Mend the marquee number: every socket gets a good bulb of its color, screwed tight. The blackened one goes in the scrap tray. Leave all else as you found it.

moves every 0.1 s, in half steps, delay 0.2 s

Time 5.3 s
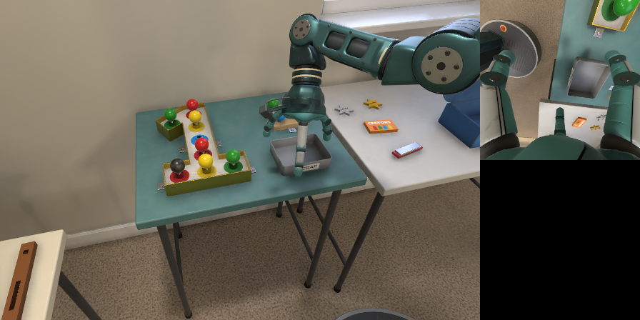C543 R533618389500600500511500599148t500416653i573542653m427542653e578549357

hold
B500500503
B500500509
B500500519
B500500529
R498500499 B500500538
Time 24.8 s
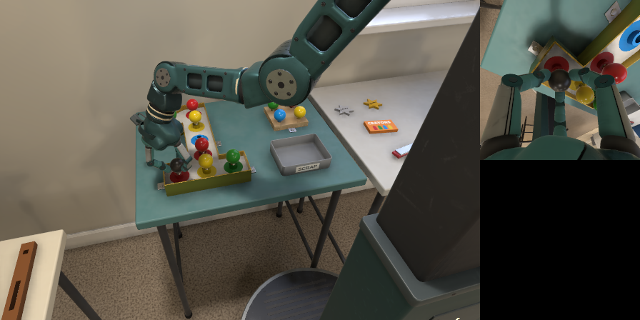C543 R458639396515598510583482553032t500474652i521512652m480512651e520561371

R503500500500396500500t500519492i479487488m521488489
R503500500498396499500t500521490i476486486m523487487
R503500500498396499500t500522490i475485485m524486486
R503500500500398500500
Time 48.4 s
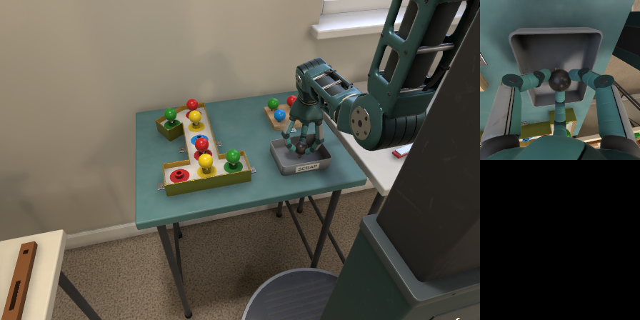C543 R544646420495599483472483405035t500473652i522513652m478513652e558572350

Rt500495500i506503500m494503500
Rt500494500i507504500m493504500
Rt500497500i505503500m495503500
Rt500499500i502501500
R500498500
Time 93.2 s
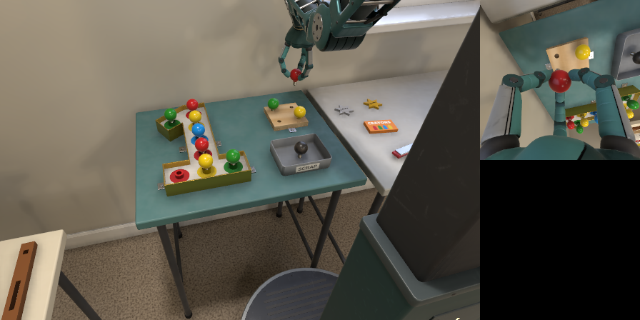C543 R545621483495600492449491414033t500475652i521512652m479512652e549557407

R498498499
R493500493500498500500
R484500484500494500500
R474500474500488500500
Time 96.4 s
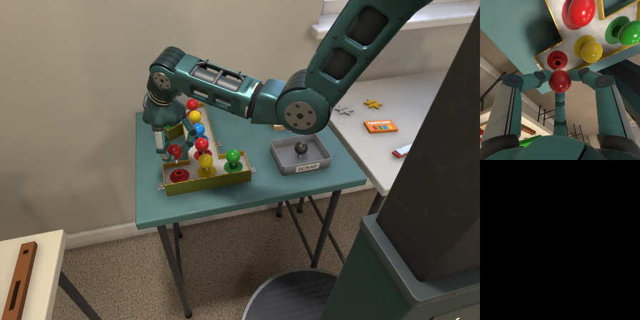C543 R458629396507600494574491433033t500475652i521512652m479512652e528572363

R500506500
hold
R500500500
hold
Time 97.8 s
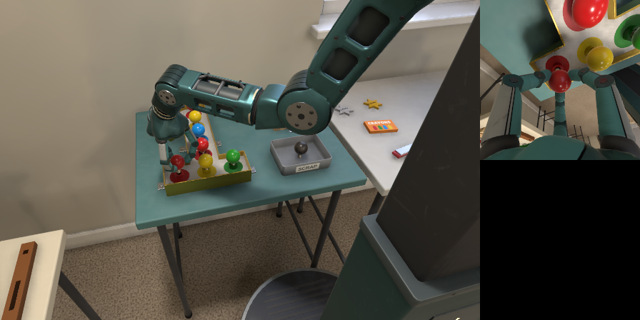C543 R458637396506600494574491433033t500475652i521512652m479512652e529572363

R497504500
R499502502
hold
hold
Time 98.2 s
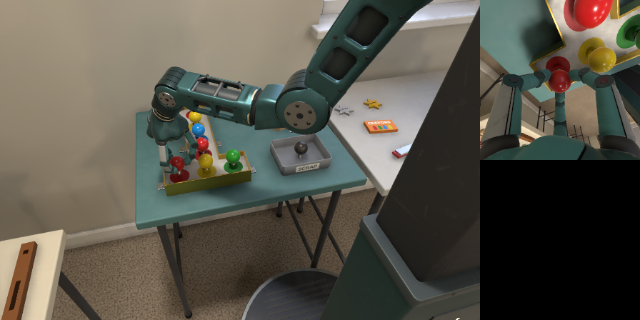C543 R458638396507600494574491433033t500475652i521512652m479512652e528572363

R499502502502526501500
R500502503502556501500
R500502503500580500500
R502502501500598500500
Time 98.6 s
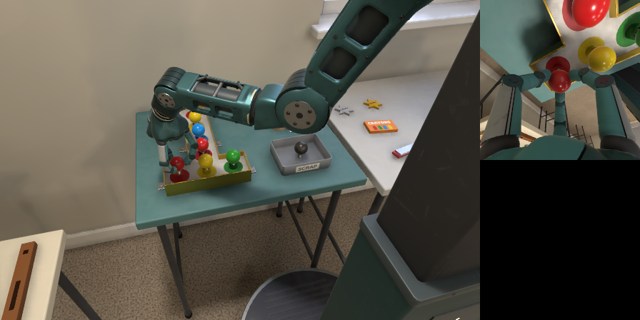C543 R458638396506600494564491424033t500475652i521512652m479512652e527571363

R502502501502604501500
R502502501502606501500
R502502501500606500500
R502502501500606500500
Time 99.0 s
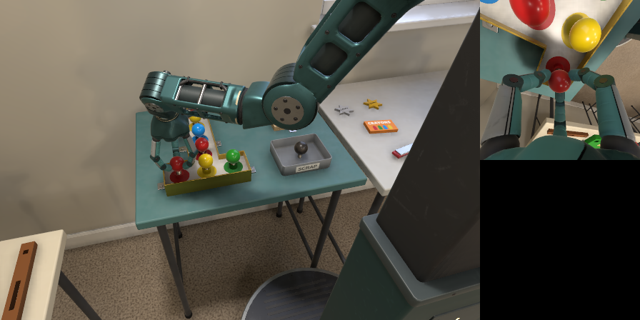C543 R458638396499600491498491400033t500475652i521512652m479512652e519568364

R502502501500606500500
R500502500501606498500
R500502500501606498500
R500502500500606500500
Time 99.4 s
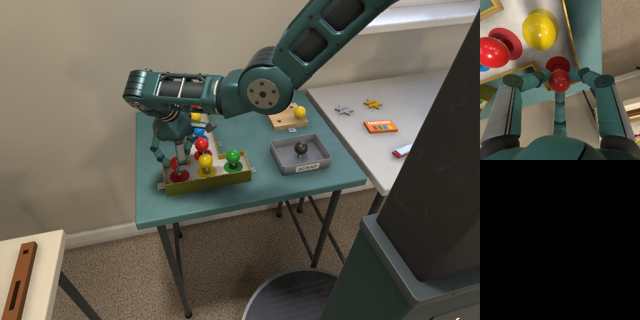C543 R458638396493600493435490425033t500475652i521512652m479512652e511563366

R500502500499606502500
R500502500498606499500
R500502500498606499500
R500502500500606500500
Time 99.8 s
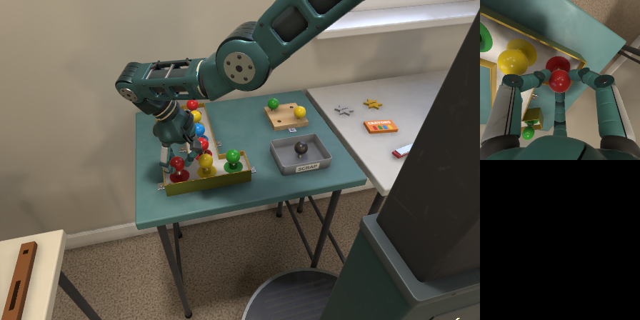C543 R458638396490600500401491494033t500475652i521512652m479512652e503555372

R500502500499606502500
R500502500499608502500
R500502500499608502500
R500502500499606502500
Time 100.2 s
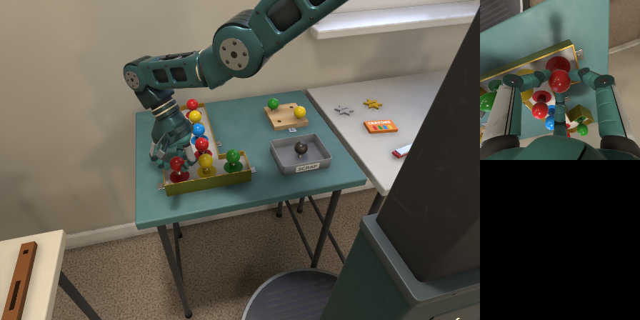C543 R458639396494600507426491566033t500475652i521512652m479512652e503553377

R500502500499606502500
R497502500499608502500
R497502500499608502500
R499502502499604502500
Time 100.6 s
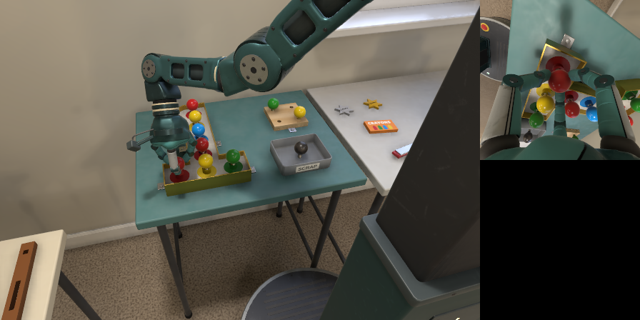C543 R458639396501600510505490599033t500475652i521512652m479512652e515562376

R499502502500588503500
R497500500500568503500
R498500499499540504500
hold
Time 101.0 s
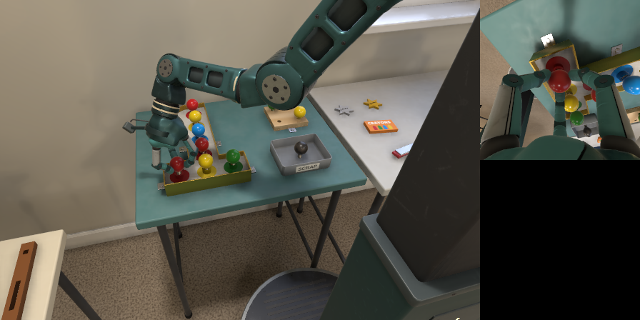C543 R458639396507600507568490573032t500475652i521512652m479512652e523568371

R499500502499502502500
hold
hold
Rt500516493i481489490m520488489
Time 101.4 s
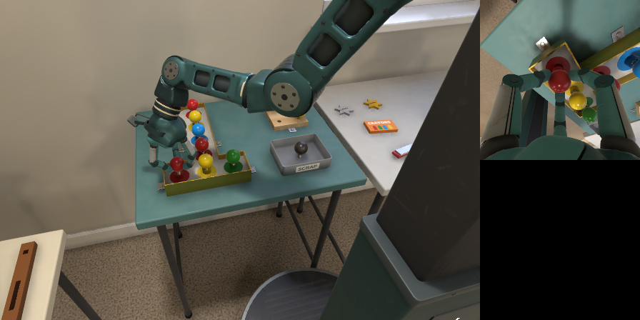C543 R458639396507600506576491564033t500475652i521512652m479512652e524568371

Rt500506498i493496497m507496497
R500498500500498500500t500499500i501500500m499500500
R500498500500492500500t500499500
R500498500500470500500t500499500i501501500m499501500
R500498500500446500500t500498500i501501500m499501500
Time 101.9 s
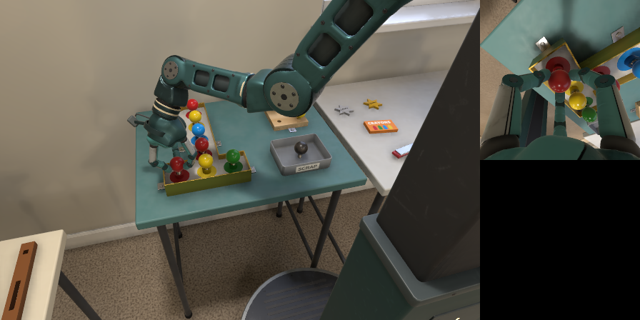C543 R458638396507600506576491565035t500473653i522513652m478513652e524568371

R500498500500420500500i502501500m498501500
R500496500498402499500
R500496500498396499500
R500498500500394500500i501501500
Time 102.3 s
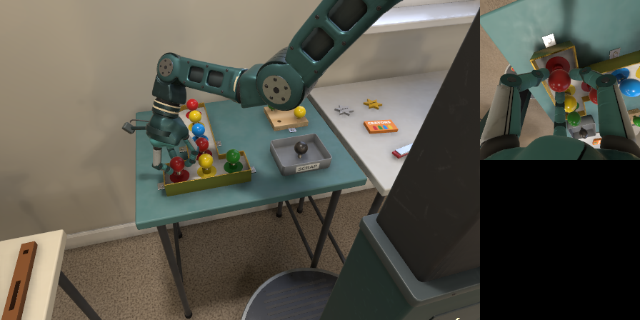C543 R458638396503600509537491592040t500471653i524514652m476514652e517564375

R501498498500394500500m499501500
R501498498500394500500
R500498500500394500500
R500500500500394497500t500499500
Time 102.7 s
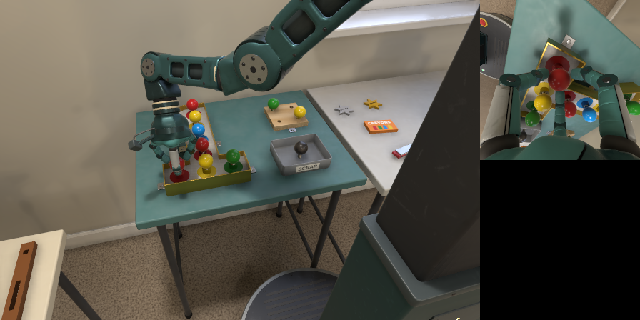C543 R458638396496600508460491591042t500470653i525515652m475515652e508557377

R500500500501394498500i501500500
R500500500500394500500
R500500500500394500500
R500498500500394500500
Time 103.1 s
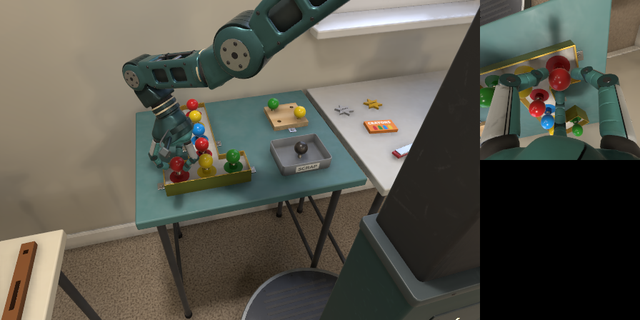C543 R458638396491600503407491535043t500470653i526515652m474515653e503553375

R502500501501394498500
R500500500501394498500
R500500500500394500500
R500500500500394500500
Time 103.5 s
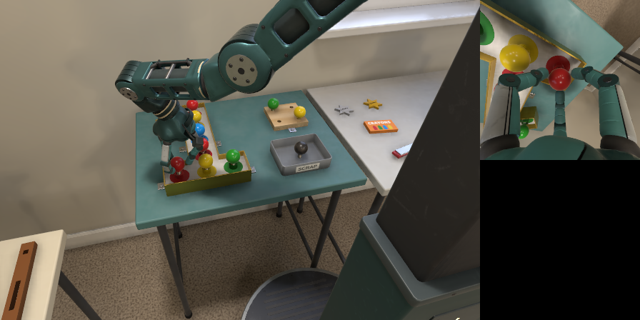C543 R458638396492600496410491457044t500470653i526515652m474515653e507559369

R500502500502394501500
R500502500502394501500
R501504498500394500500
R500504500500396500500
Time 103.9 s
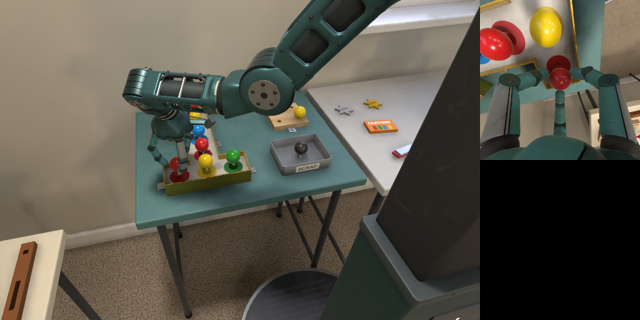C543 R458638396497600492468491406044t500470653i526515652m474515653e517567364

R500502500500412500500
R500502500502432501500
R502502501502462501500
hold
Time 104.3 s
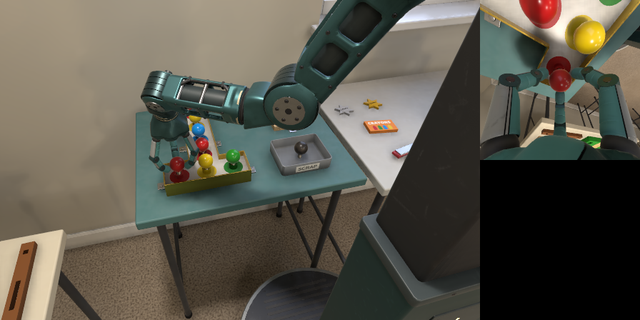C543 R458638396503600491531491405044t500470653i526515652m474515653e524570363

R500500500
hold
Rt500503500i498499500m503499500
Rt500506500i496498500m504497500
R501500498
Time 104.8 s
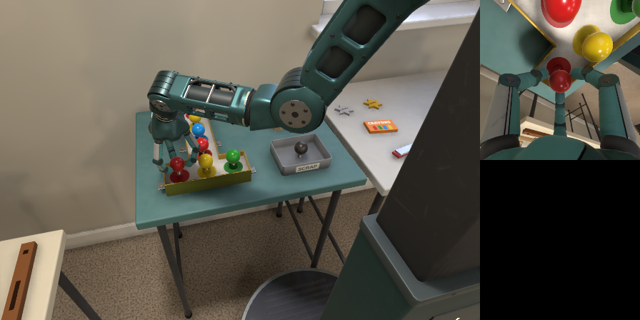C543 R458638396504600493547492412044t500470653i526515652m474515653e526571363

R501500498498502499500t500506500i496498500m505497500
R501502498498506499500t500504498i496498498m505497498
R500502500500510500500t500513495i486492494m515491493
R501500498500516500500t500520490i477486487m524486486
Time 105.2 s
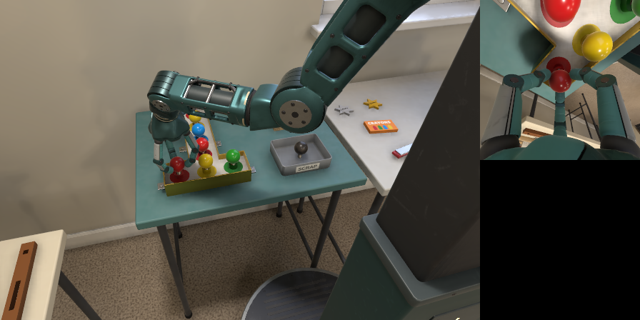C543 R458638396504600492546491411036t500474653i523513653m477513653e525571363

R501500498500534500500t500522489i474485485m527485484
R501500498500556500500
R501500498500582500500
R501500498500600500500i476486486
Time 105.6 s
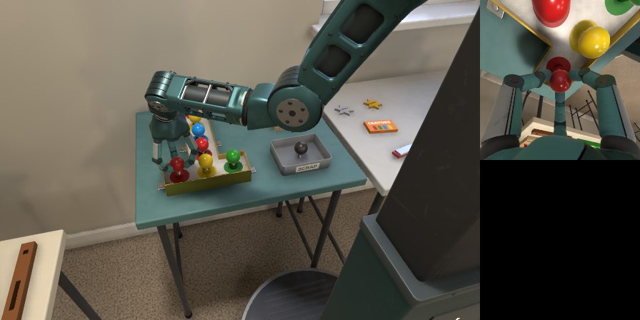C543 R458639396503600492533491406033t500476652i522512652m478512652e524570363

R501500498500606500500
R501500498501608498500
R500500497501610498500
R500500497498608499500
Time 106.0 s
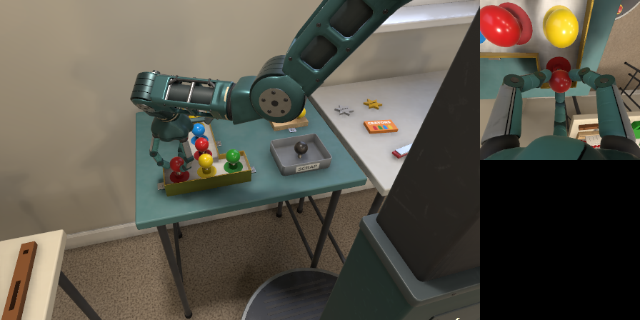C543 R458639396495600492456491410032t500476652i521512651m478512652e513564366

R500500497498608499500
R498500499498608499500
R498500499500608500500
R498500499500608500500
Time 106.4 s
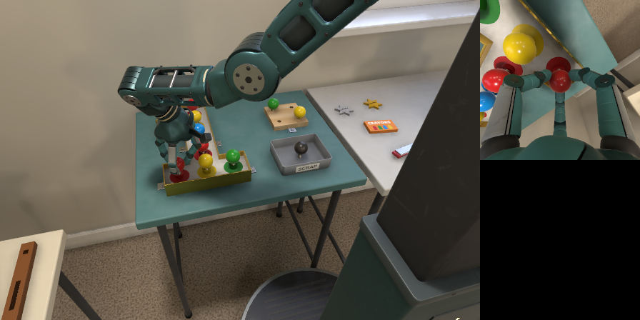C543 R458639396491600497405491470032t500476652i521512651m478512652e504556371

R498500499498608499500
R498500499498608499500
R497500500498608499500
R497500500499608502500
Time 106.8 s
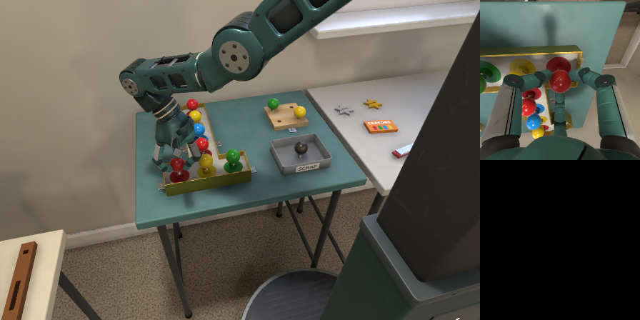C543 R458639396492600505413491548032t500476652i521512651m478512652e502553377

R497500500499608502500
R497500500499608502500
R499500502499608502500
R499500502500608500500
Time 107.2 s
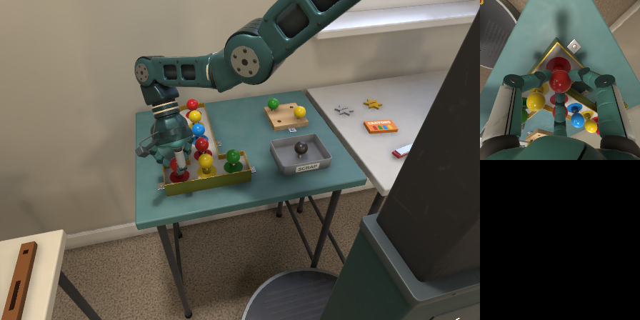C543 R458639396498600509475491596032t500476652i521512651m478512652e511559377

R499500502500608500500
R499500502499608502500
R500500503499608502500
R500500503500608500500
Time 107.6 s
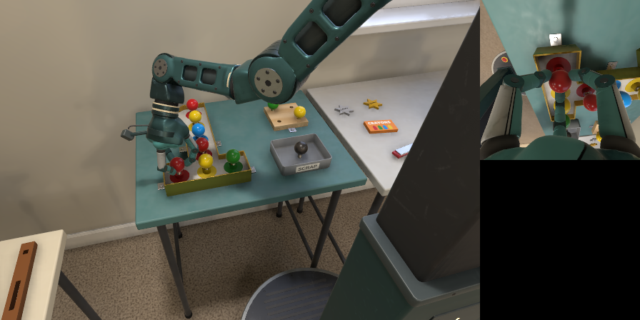C543 R458639396505600508553491584032t500476652i521512651m478512652e521567373

R502500501500608500500
R502500501502604501500
R502500501502588501500
R502500501502568501500
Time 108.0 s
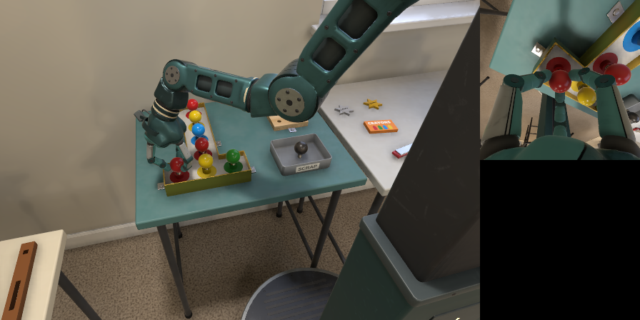C543 R458639396509600502595491530032t500476652i521512651m479512652e527570368

R500500500500540500500
hold
hold
hold
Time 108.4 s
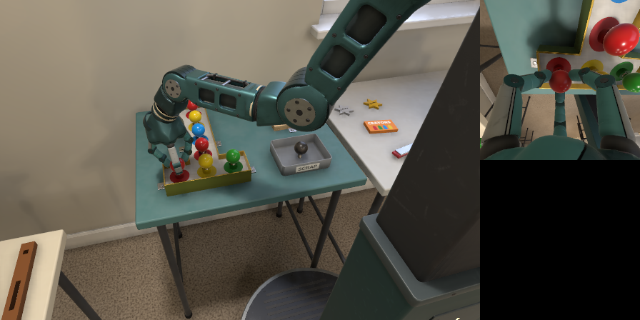C543 R458639396509600498597491478032t500476652i521512651m478512652e529572365

Rt500511496i487492495m513492494
R501498498t500501500i499500500m501500500
Rt500499500i501500500m499500500
R501498498500492500500t500499500i501501500m499501500
R501498498500470500500t500499499i501501499m499501499
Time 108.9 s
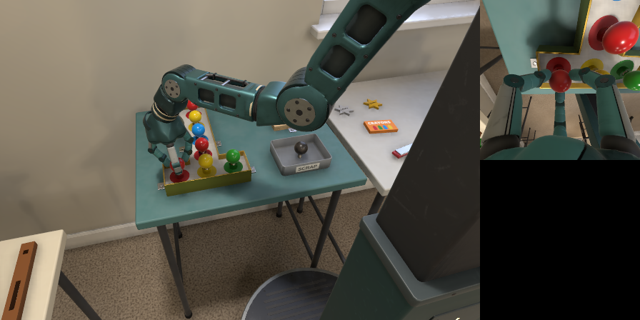C543 R458639396509600498597491479036t500474653i523513652m477513652e529572365

R500498500500446500500t500498499i502501499m498501499
R502498501500422500500m498501500
R500496500499406502500i501500500
R500496500499398502500t500499500
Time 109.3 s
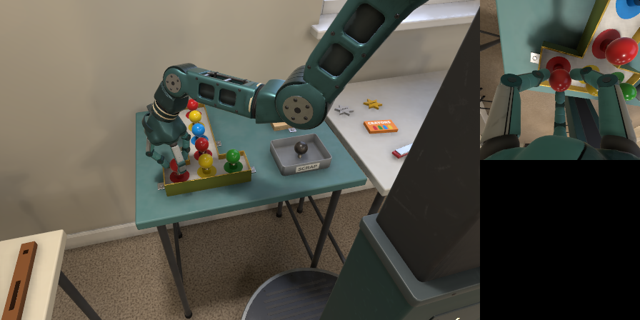C543 R458639396509600502598490516040t500471652i525514651m475514652e528571367

R500498500500396500500
R500498500500398500500i501500501m499501500
R500500500500398500500
R500500500500398500500
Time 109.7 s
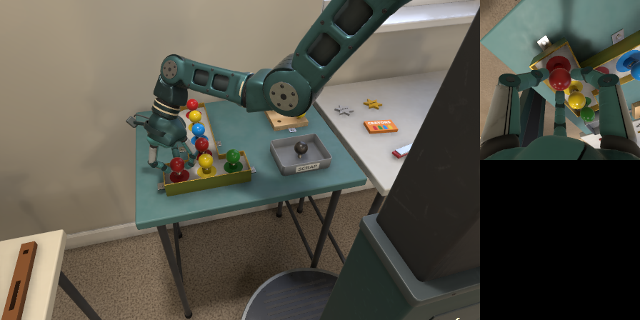C543 R458638396505600507559491580042t500471652i525515652m475515652e522567372

R500500500500396500500t500499500
R499498502498398499500
R500498503498398499500
R500500500500398500500
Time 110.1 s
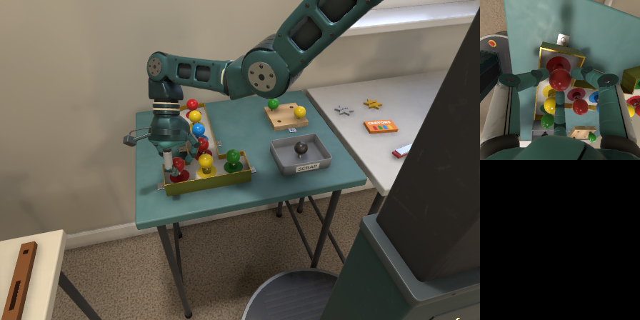C543 R458638396499600509496491599043t500470652i526515652m474515652e515562376

R501500498500398500500
R500498500500398500500
R500500500500396500500
R500500500500396500500
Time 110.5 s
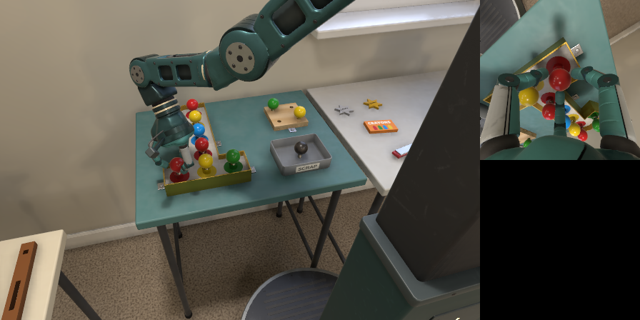C543 R458638396493600505422491561043t500470652i526515652m474515652e504553377

R500500500500398500500
R500500500501398498500
R499500502503398500500
R500500500502398501500
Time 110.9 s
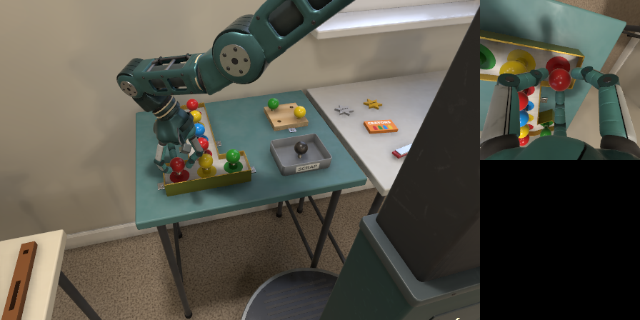C543 R458638396491600499400491499043t500470652i526515652m474515652e502554374

R500500500500398500500
R500502500500396500500
R500504500500396500500
R501504498500398500500
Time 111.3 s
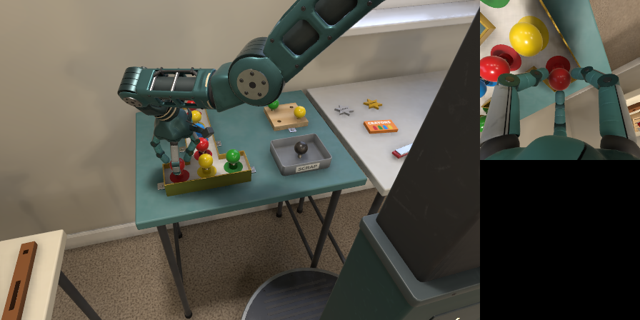C543 R458638396494600493437491423043t500470652i526515652m474515652e511562367

R500502500500402500500
R500502500502414501500
R500502500502434501500
R500502500500464500500
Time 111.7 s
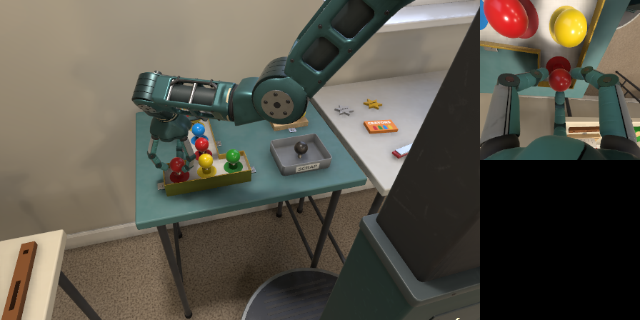C543 R458639396500600491497491400043t500470652i526515652m474515652e518567364

R500502500500488500500
hold
hold
R503498500t500502500i498499500m502499500
